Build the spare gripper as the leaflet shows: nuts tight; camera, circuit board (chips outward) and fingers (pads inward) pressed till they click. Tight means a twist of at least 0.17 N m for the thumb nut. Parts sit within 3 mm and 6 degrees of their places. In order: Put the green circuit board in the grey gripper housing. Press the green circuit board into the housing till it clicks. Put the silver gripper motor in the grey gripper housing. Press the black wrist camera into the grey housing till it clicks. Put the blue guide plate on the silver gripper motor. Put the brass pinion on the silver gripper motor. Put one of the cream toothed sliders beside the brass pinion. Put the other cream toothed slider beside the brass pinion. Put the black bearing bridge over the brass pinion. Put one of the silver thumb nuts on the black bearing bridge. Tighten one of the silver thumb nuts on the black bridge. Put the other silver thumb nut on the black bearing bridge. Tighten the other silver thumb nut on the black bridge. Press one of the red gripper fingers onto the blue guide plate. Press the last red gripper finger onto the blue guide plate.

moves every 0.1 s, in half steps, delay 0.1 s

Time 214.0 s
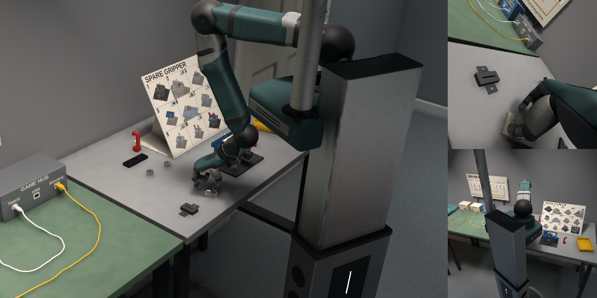C529 R501745631502600508403500525021t516520624i515568626m507544572e497611635

Rt500504500
Rt500505500m500499501
R500504500502498502500t500505500
R505502497506490501500t500505500
R509504491512480500500
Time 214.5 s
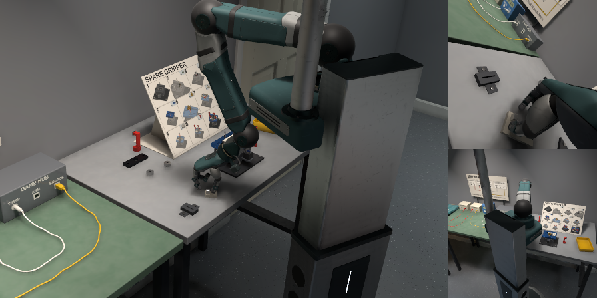C529 R501745631502600508403500524017t516524625i515568626m507543574e497611635

R512504490516476498500t500503500
R514504490516476498500t499505500i500494500
R509504493510484500500
Ri501494500
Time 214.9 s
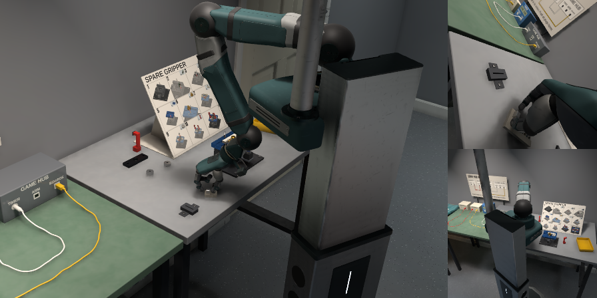C529 R503745630501598518400500510009t516531624i515567626m507543574e496613633

Rt500502501i501493500
Ri501494500
Rt500503500i500499499
Rt500505500
